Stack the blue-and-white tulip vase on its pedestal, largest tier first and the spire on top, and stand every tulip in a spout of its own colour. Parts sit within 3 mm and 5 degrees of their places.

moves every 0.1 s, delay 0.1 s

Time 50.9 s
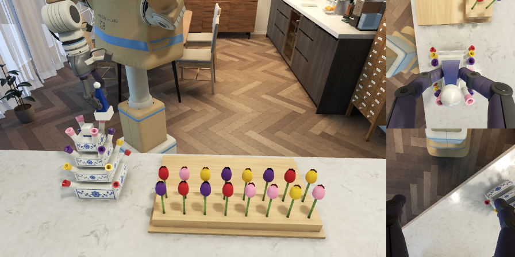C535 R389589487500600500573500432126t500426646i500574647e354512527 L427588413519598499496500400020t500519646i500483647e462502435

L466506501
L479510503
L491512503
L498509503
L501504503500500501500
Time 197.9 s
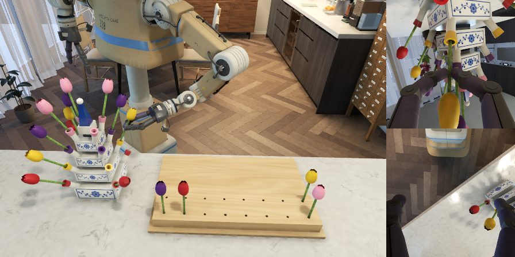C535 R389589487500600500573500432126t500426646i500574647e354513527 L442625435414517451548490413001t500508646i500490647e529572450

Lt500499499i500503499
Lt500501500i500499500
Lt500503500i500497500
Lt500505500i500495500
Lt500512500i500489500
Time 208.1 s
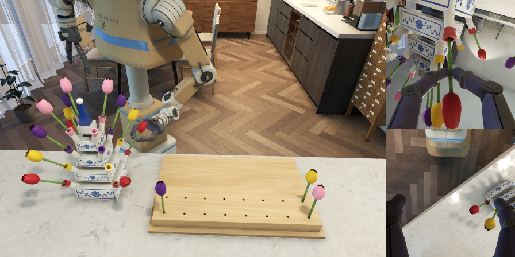C535 R389589487500600500573500432126t500426646i500574647e354513526 L447641441456488411584529454004t500510646i500489647e510606512

Lt500510500i500490500
Li500492500
hold
hold
hold
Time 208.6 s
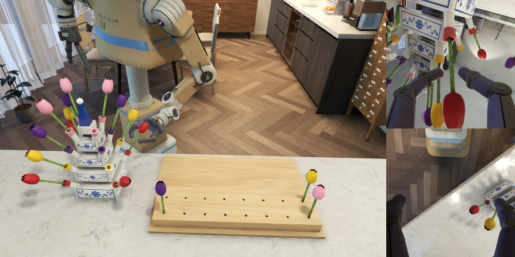C535 R389589487500600500573500432126t500426646i500574647e354513526 L447641441456488411584529454022t500520646i500481647e510606512

hold
L502499506
L506500515
L512502524500499500500
L518503530
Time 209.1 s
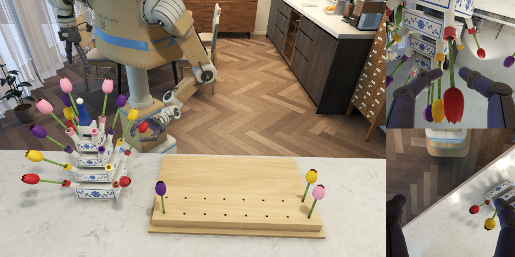C535 R389589487500600500573500432126t500426646i500574647e354513526 L449642446456488411584529455023t500520646i500481647e511604516

L527504527502496500500
L537506520505492500500
L544506505508488499500
L548504490509486499500
L548502478510484499500
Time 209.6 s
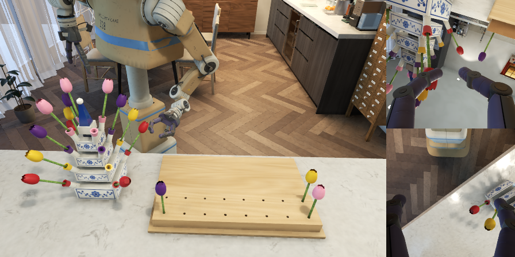C535 R389589487500600500573500432126t500426646i500574647e354513526 L469645451470498405590532471023t500520646i500480647e515598525

L546502473510485498500
L546501470510485498500
L544500469509486498500
L543499467509487498500
L543499467509488498500e518493481
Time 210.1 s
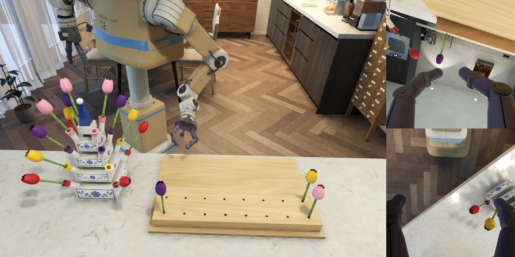C535 R389589487500600500573500432126t500426646i500574647e354513526 L494647435495515401595532500023t500520646i500480647e524593520

L544498467508488498500e518493479
L545497467508488497500
L544497467508488497500
L544497468508488497500
L545496469508489497500
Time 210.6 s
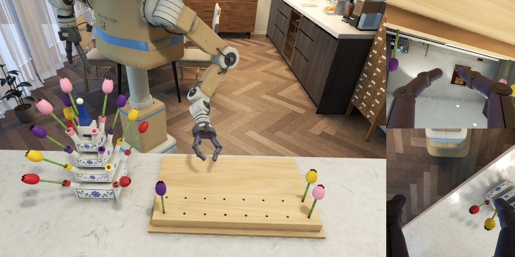C535 R389589487500600500573500432126t500426646i500574647e354513526 L517647417516529406594526524023t500520646i500480647e533589509

L546496469509489497500
L548495470509489497500
L549495472508489497500
L548494474508490496500e514481472
L550494476509490496500e513480472
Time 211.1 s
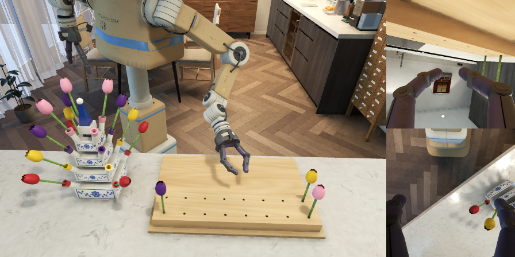C535 R389589487500600500573500432126t500426646i500574647e354513527 L542646401535540415589516544023t500520646i500480647e540581496

L551493478509490496500e510482477
L552492481508489496500e503494488
L551491485508491496500e497505496
L550492490507493497500e495509499
L544494496505495498500e497504496
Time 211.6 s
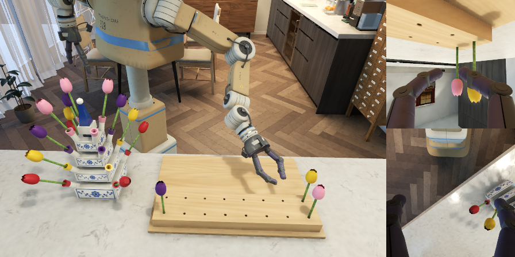C535 R389589487500600500573500432126t500426646i500574647e353513527 L570643391550548428581502559023t500520646i500480647e542579491

L534495499503496499500e499502494
L525498497502498499500e496506492
L518504493e493510488
L513507490
L509507489
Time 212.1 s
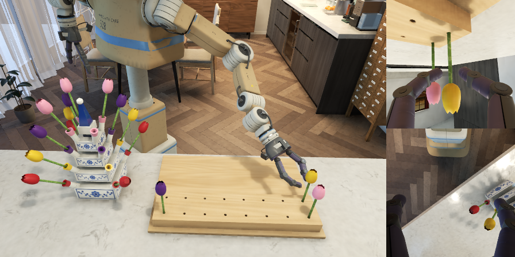C535 R389589487500600500573500432126t500426646i500574647e353513527 L583645388553550432579499561023t500520646i500480647e540582486

L506504493
hold
hold
L500498502
hold
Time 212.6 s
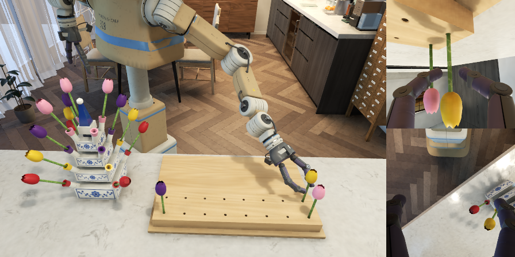C535 R389589487500600500573500432126t500426646i500574647e353513527 L585646386553550432579499561023t500520646i500480647e539582483

Lt500498500i500502500
Lt500494500i500506500
hold
Lt500494500i500506500
Lt500494500i500506500
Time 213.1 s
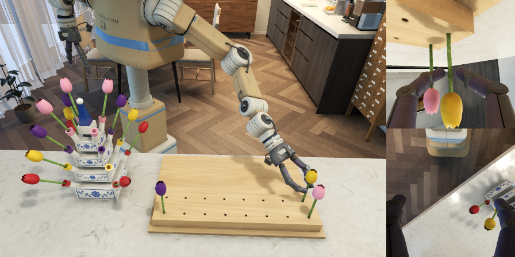C535 R389589487500600500573500432126t500426646i500574647e353513527 L585646385553550432579499561012t500514646i500486647e539583483

Lt500494500i500506500
Lt500494500i500506500
Li500504499
Lt500496498i500506497
Lt500494497i500510495
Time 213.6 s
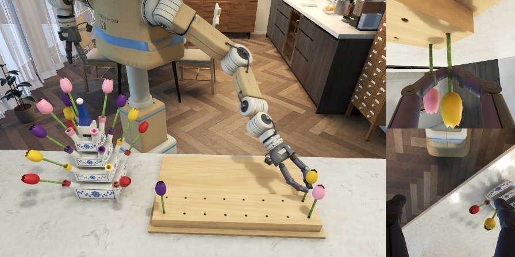C535 R389589487500600500573500432126t500426646i500574647e353513527 L585646385553550432579499561003t500509647i500490648e539583483

hold
L499491502t500493497i500511496
L499481502i500510496
L500474502
L500473501
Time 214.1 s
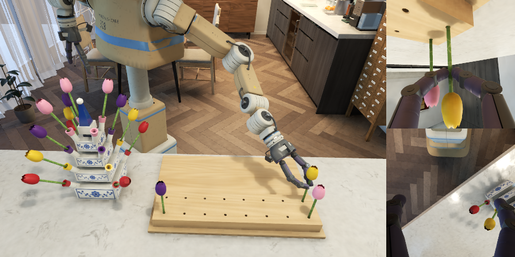C535 R389589487500600500573500432126t500426646i500574647e353513527 L585641386553550432579499561001t500509646i500491647e541579485

L493477501e502498508
L482483500500502501500e497508510
L468488500500505503500e494512513
L456489499499509504500e495509513
L448489499499513505500e494509515
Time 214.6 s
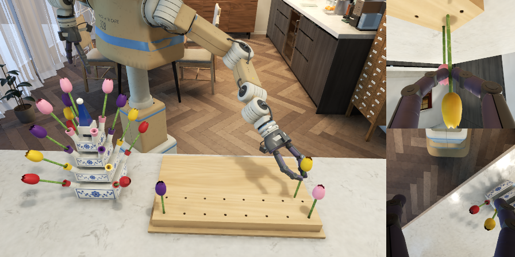C535 R389589487500600500573500432126t500426646i500574647e353513527 L573633385547552429583502556001t500509646i500491647e540581492

L446489499499516507500e495508514
L446489499500518508500e494509511
L445489499500519509500e495507507
L444488499500519509500
L445488499500518509500
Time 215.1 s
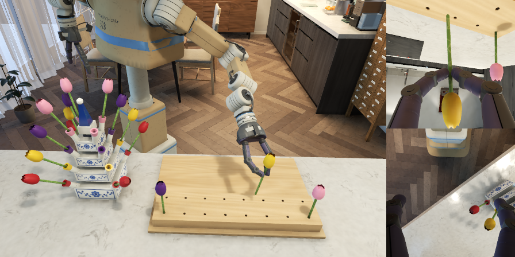C535 R389589487500600500573500432126t500426646i500574647e354513527 L543628383516556419595514529001t500509646i500491647e538585498

L446489500500518509500
L445489500501518509500
L444489500501518508500
L444489500501518508500
L444488500501518509500
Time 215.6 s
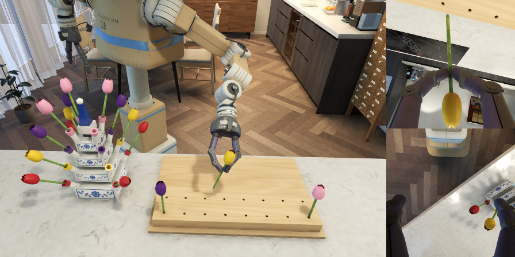C535 R389589487500600500573500432126t500426646i500574647e354513527 L514623382483556419596527499001t500509646i500491647e540582494

L446488501501518509500
L445488501502518509500
L444488501502519508500
L445487501502519508500
L445488502502518509500
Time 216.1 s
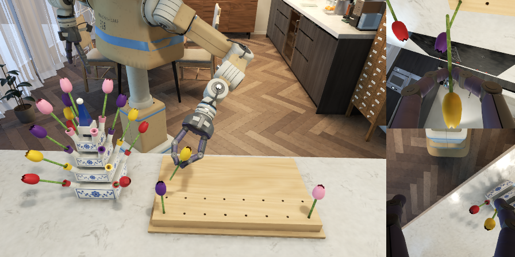C535 R389589487500600500573500432126t500426646i500574647e354513527 L485617382451554432586541471001t500509646i500491647e540580482

L445488502502518509500
L445488502502518508500e493493465
L447488503502517507500e493490464
L450489503501514506500e490492467
L458492504501510505500
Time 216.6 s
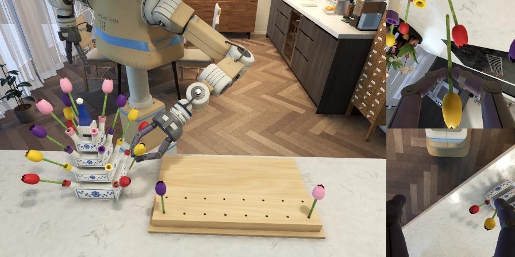C535 R389589487500600500573500432126t500426646i500574647e354513527 L456612383427548452568553450001t500509646i500491647e536578465

L466494504501507504500
L477499505
L486504506
L494505506
hold
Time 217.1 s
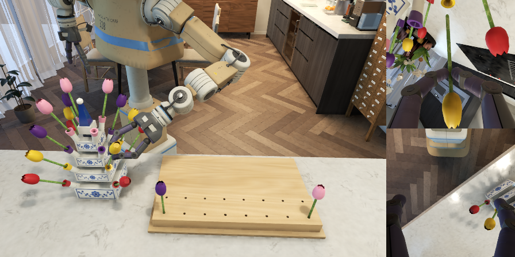C535 R389589487500600500573500432126t500426646i500574647e354513527 L445613385422546457563556446001t500509646i500491647e532579460

L500499503
L500498502500501500500
hold
hold
L500499503
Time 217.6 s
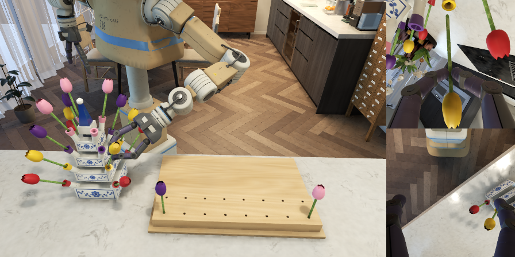C535 R389589487500600500573500432126t500426646i500574647e354513527 L445613385422546457562556446001t500509646i500491647e532579460

L499505505498499499500
L497511508
L494514510
L493514510499500500500t500493497i500509497
L493513510
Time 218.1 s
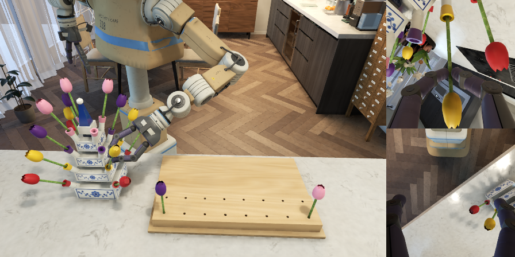C535 R389589487500600500573500432126t500426646i500574647e354513527 L443619388423545456563555445001t500509646i500491647e531583463

L494512509
L495509507
L496507506
L498504505
L499500503
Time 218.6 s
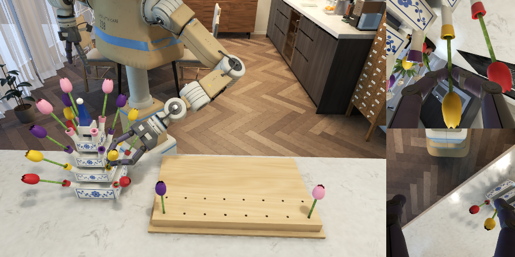C535 R389589487500600500573500432126t500426646i500574647e354513527 L440624391423545456563554445001t500508646i500491647e529586465

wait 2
Lt500496498i500505498
Lt500501500i500501500
Lt500502500i500498500
Lt500504500i500496500
Lt500510499i500489499
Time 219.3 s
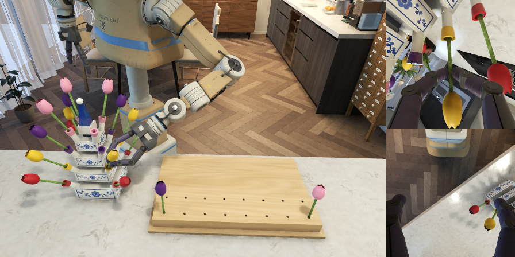C535 R389589487500600500573500432126t500426646i500574647e354513527 L440625391423545456563554445004t500511647i500490647e529586465

Lt500510499
Lt500507500i500493500
Lt500502500i500498500
L504496504
L511492508
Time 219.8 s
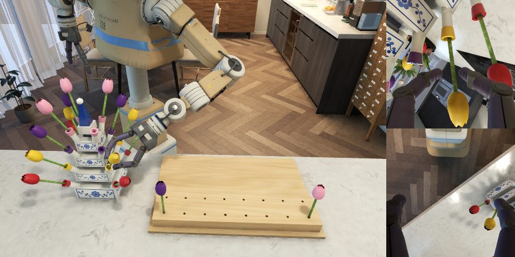C535 R389589487500600500573500432126t500426646i500574647e354513527 L440624391423545456563554445023t500520646i500480647e530586466

L517490510
L520491510500499499500
L527496507499497498500
L538500505499494498500
L547503503498491496500
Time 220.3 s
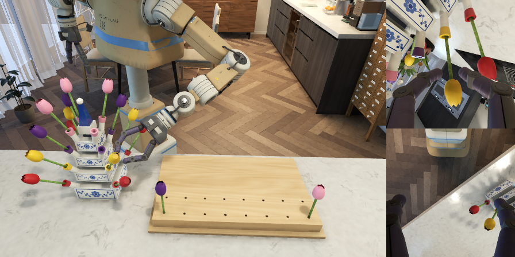C535 R389589487500600500573500432126t500426646i500574647e354513527 L451622394425547453566553447023t500520646i500481647e537582474

L553505502497488494500
L554507500497485493500
L556508497497484493500
L554509495497484493500e498508528
L554510494497484493500e495511525
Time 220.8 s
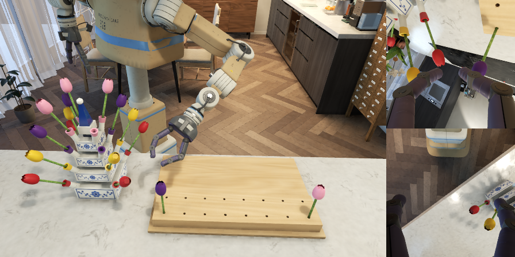C535 R389589487500600500573500432126t500426646i500574647e354513527 L480626393443551436582543462023t500520646i500481647e540581491

L554510494498484492500e495508520
L554510494498484492500e497503514
L554510493498484493500
L554511492498485493500
L553510491498485492500
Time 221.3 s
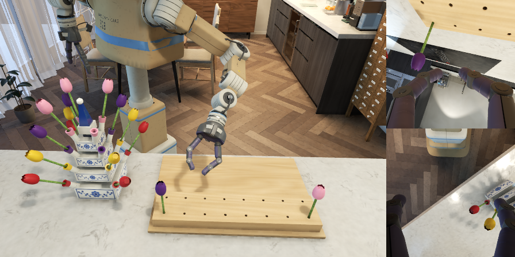C535 R389589487500600500573500432126t500426646i500574647e354513527 L509632388470554421594531485023t500520646i500481647e539583498

L553510491498485492500
L554509491499484492500
L553509491499484492500
L553508491499484492500
L554507491499484492500
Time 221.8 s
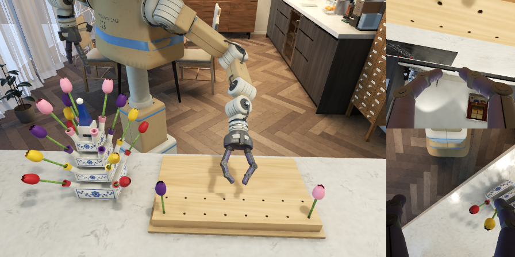C535 R389589487500600500573500432126t500426646i500574647e354513527 L538638383500554416598517511023t500520646i500481647e537586496

L554506491499484492500
L554505492500483492500
L553504493500484492500
L551501494500485493500
L545499495500488494500
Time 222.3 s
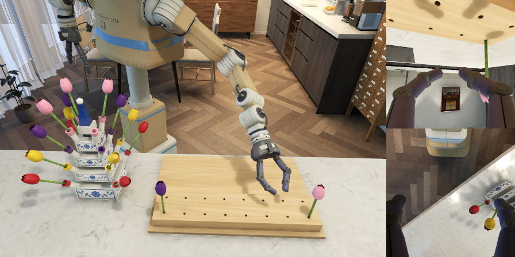C535 R389589487500600500573500432126t500426646i500574647e353513527 L567642378530552420593504537023t500520646i500481647e535588487

L537498497500492496500
L526500495500496498500
L517503490500498499500
L511506487
L507507488
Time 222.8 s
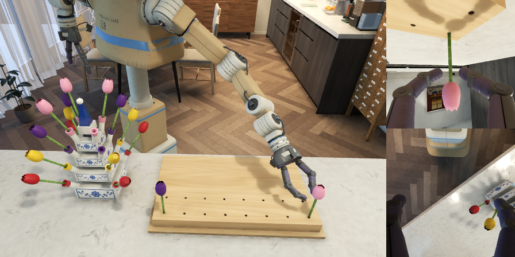C535 R389589487500600500573500432126t500426646i500574647e353513527 L583644374540551424589500546023t500520646i500481647e533587475

L505504492
L502500497
L500498501
hold
hold
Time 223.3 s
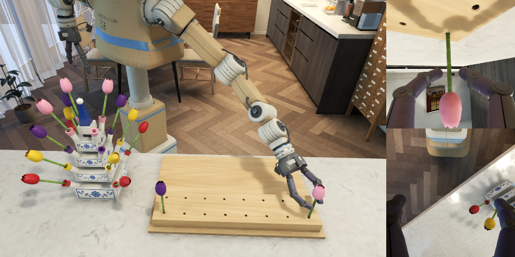C535 R389589487500600500573500432126t500426646i500574647e353513527 L585646371540551424589499547023t500520646i500481647e532586470

hold
Lt500495500i500505500
hold
Lt500495500i500505500
Lt500495500i500505500
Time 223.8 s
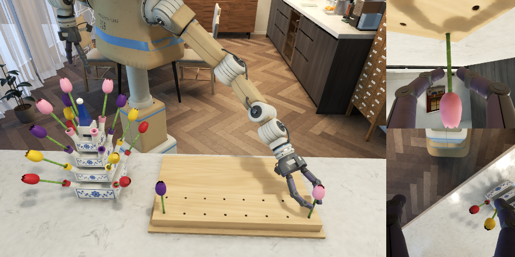C535 R389589487500600500573500432126t500426646i500574647e353513527 L585646370540551424588499547014t500515646i500485647e532586470

Lt500495500i500505500
Lt500495500i500505500
Lt500495500i500505500
Lt500495500i500505500
Lt500498499i500504498
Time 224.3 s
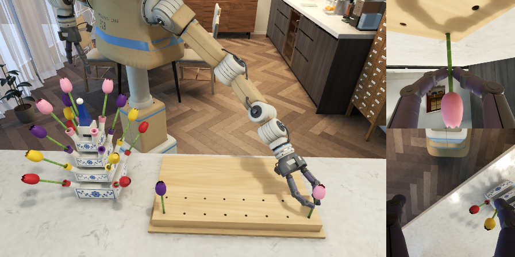C535 R389589487500600500573500432126t500426646i500574647e353513527 L585646371540551424588499547003t500509647i500489648e532586470

Lt500496497i500509495
L499496502t500496497
L499487502t500493497i500510496
L500477502i500508497
L500473502
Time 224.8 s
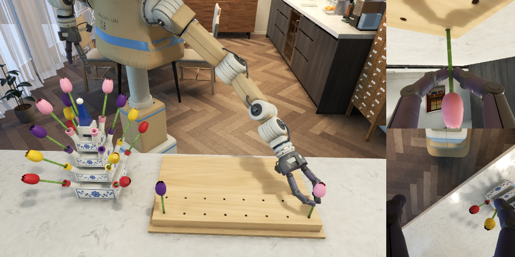C535 R389589487500600500573500432126t500426646i500574647e353513527 L585642370541551424588499547002t500509646i500491646e534585472

L498473502i500509497
L488479501499501500500
L477483499499503501500
L464485499499507502500
L454483500499512503500
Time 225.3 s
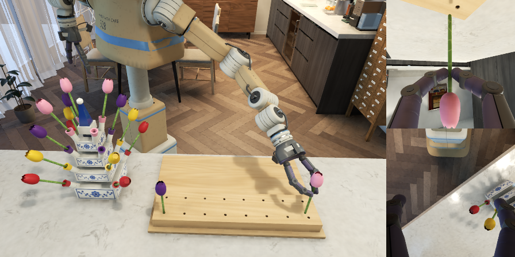C535 R389589487500600500573500432126t500426646i500574647e353513527 L576632370536551422591501542001t500508645i500490647e537583479

L449482502499515504500
L448482504499518504500
L447481505499519505500
L446480506499520505500
L447480507499519505500
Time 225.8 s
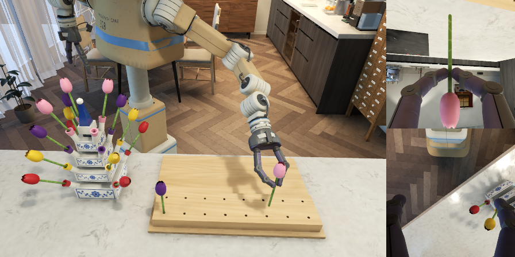C535 R389589487500600500573500432126t500426646i500574647e353513527 L548623371508551414599508514001t500508645i500490647e540580487

L447480509499519505500e502498505
L448479511499519505500e499503503
L447478511500520505500e499502500
L448478512500519504500e498503496
L448478512500519504500t500495499i500510496e499501494
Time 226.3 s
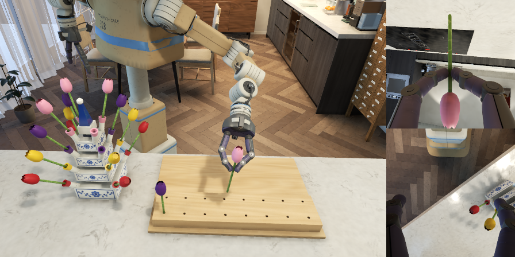C535 R389589487500600500573500432126t500426646i500574647e354513527 L520613375476550417597515482001t500508645i500490647e540581490

L449478513500519504500
L448476514500519505500
L448477514500519505500
L449477514500519504500
L449476515500519504500
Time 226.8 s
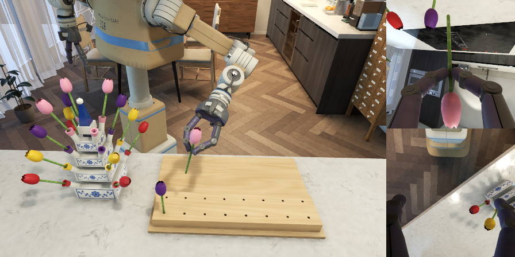C535 R389589487500600500573500432126t500426646i500574647e354513527 L493602382448548429585521452001t500508646i500491647e542578485

L451476515500518504500
L450476514500518504500
L450476514500519503500
L449476515500519503500
L450476515500518503500
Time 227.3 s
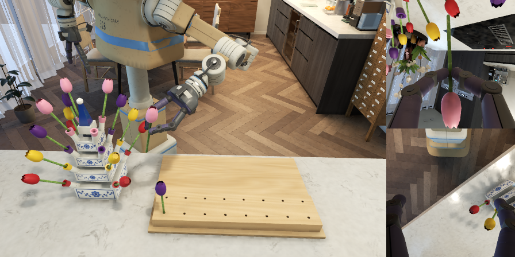C535 R389589487500600500573500432126t500426646i500574647e354513527 L467591389426544450564526428001t500508646i500491647e541573473

L450476514500516503500
L449476514500515503500
L452478513500511502500
L456480512500507501500
L464485510500503501500
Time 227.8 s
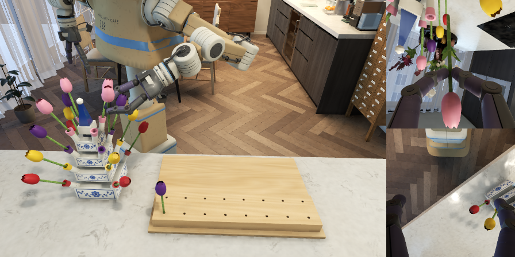C535 R389589487500600500573500432126t500426646i500574647e354513527 L441580396415542468545528415001t500508646i500491647e537566457

L473490509
L483498507e497490491
L492505506
L498506504
hold
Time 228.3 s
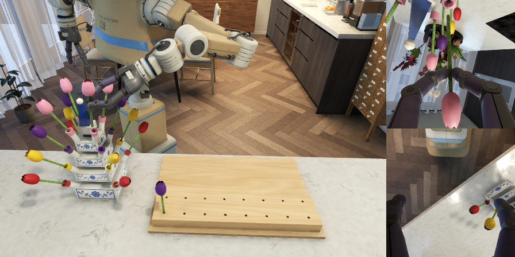C535 R389589487500600500573500432126t500426646i500574647e354513527 L433580398414541469545529415001t500508646i500491647e535563453

hold
hold
L499505503500501499500
L498512504500501498500
L498516505
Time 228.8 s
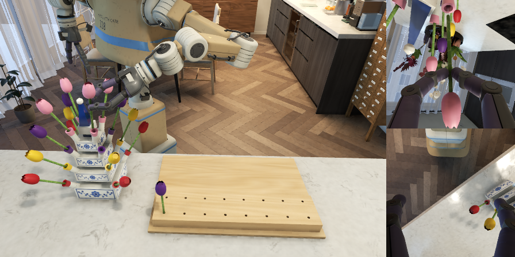C535 R389589487500600500573500432126t500426646i500574647e354513527 L432583398415542470544528415001t500508646i500491647e535563453

L497517506
L497516507
L497514506
L497511505
L498508504
